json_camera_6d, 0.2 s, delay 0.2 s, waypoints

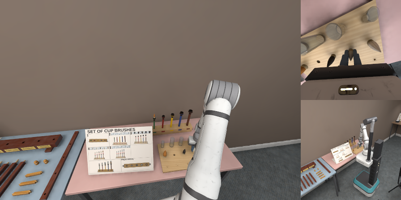R 319 365 840, -1 83 56, 99 10 -13, 14. Base. Camera 819, 0 -83 -56
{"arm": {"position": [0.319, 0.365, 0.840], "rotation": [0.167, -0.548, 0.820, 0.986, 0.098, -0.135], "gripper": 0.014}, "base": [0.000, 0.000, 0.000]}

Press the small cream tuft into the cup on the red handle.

{"arm": {"position": [0.286, 0.287, 0.825], "rotation": [0.166, -0.548, 0.820, 0.986, 0.097, -0.135], "gripper": 0.000}, "base": [-0.001, 0.000, 0.000]}
